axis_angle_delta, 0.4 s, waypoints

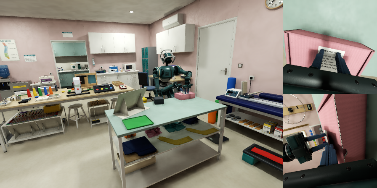R 459 -13 96, 94 -8 -34, -34 3 -94, 0. L 556 -20 88, 0 0 -100, -9 -100 0, 35. Base. Camera 2034 -1396 609, -88 39 -26, 42 91 -5

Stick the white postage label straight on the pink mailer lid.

right position: -1.5 0.1 0.4; rotation: -0.01 0.99 -0.17 0.2; gripper: 1.2
left position: 0.0 0.0 -0.6; rotation: -0.06 1.00 0.06 0.4
base: 0.0 0.0 0.0
